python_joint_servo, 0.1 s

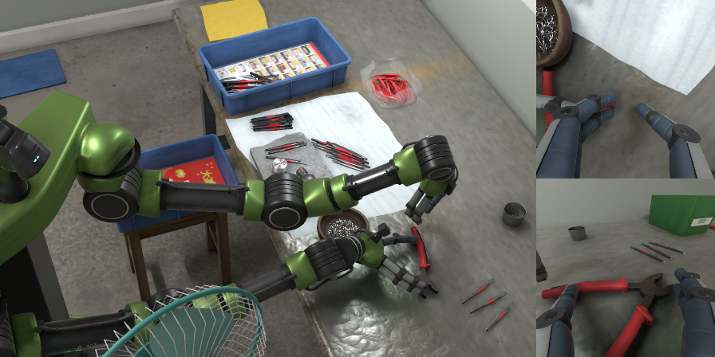R joints -47 66 38 28 -37 70, 721 440 28, 87 36 -35, 41 -91 10, 126, tips 0 -75 146, 12 74 147, -12 74 147. L joints 26 76 44 -25 -97 -150, 689 576 44, -17 -8 -98, 38 92 -14, 27, tips 0 22 146, 12 -22 147, -12 -22 147. Torso joints 166. Camera 922 -712 1481, -31 62 -72, 90 44 0
right.servo_j([-0.827, 1.153, 0.657, 0.497, -0.645, 1.216])
right.gripper.move(0.126)
right.move_thumb(0.000, -0.075, 0.146)
right.move_index(0.012, 0.074, 0.147)
right.move_middle(-0.012, 0.074, 0.147)
left.servo_j([0.460, 1.335, 0.764, -0.442, -1.700, -2.621])
left.gripper.move(0.027)
left.move_thumb(0.000, 0.022, 0.146)
left.move_index(0.012, -0.022, 0.147)
left.move_middle(-0.012, -0.022, 0.147)
torso.move(0.166)

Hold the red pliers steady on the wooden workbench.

right.servo_j([-0.827, 1.155, 0.652, 0.493, -0.642, 1.218])
left.servo_j([0.460, 1.338, 0.760, -0.442, -1.698, -2.620])
left.move_thumb(0.000, 0.022, 0.145)
left.move_index(0.012, -0.022, 0.146)
left.move_middle(-0.012, -0.022, 0.146)
